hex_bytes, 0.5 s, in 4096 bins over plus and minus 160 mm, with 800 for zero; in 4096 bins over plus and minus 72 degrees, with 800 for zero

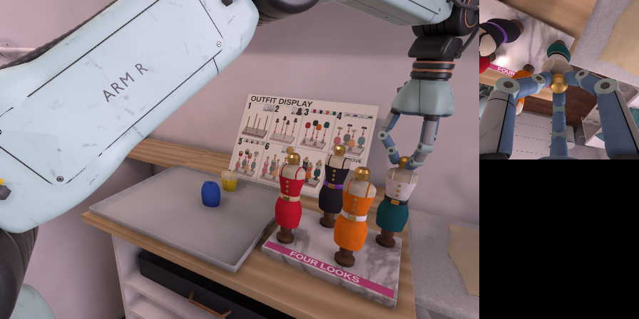R 327 174 480, -1 100 -1, 78 0 -62, 18, tips 0 -18 146, 15 8 146, -14 8 146. Base. Camera 385, 1 36 93, 100 -3 0

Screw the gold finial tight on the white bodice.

7EC7FE80E800802817FA0800800800800800800800800800800800800
